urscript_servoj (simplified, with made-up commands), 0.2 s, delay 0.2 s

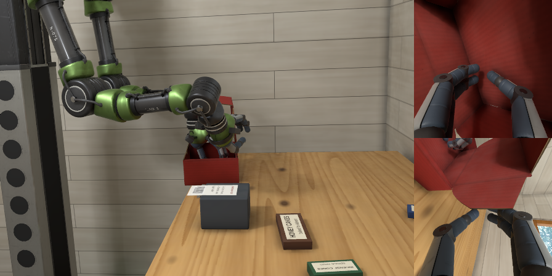R joints 15 12 84 34 -90 -79, 607 -164 943, 40 88 -27, 12 25 96, 13, tips 0 -16 145, 12 15 147, -12 15 147. L joints -21 -1 92 0 -90 -4, 517 48 807, 59 -27 -76, -69 32 -65, 13, tips 0 16 146, 12 -15 146, -12 -14 146. Torso joints 687. Base. Camera 673 -1435 1187, -13 97 -19, 99 12 -4
right: servoj([0.2657, 0.2162, 1.4680, 0.5870, -1.5761, -1.3731])
right: rq_move(228)
right: set_thumb([0.000, -0.016, 0.145])
right: set_index([0.012, 0.015, 0.147])
right: set_middle([-0.012, 0.015, 0.147])
left: servoj([-0.3646, -0.0094, 1.5980, -0.0030, -1.5761, -0.0666])
left: rq_move(228)
left: set_thumb([0.000, 0.016, 0.146])
left: set_index([0.012, -0.015, 0.146])
left: set_middle([-0.012, -0.014, 0.146])
set_torso([0.687])
set_base([0.000, 0.000, 0.0000])

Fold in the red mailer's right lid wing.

right: servoj([0.2650, 0.0696, 1.6563, 0.5875, -1.6084, -1.3455])
right: set_index([0.012, 0.014, 0.146])
left: servoj([-0.3649, -0.0080, 1.5708, -0.0007, -1.5637, -0.0674])
left: rq_move(173)
left: set_thumb([0.000, 0.043, 0.150])
left: set_index([0.012, -0.014, 0.147])
set_base([0.000, 0.000, 0.0001])
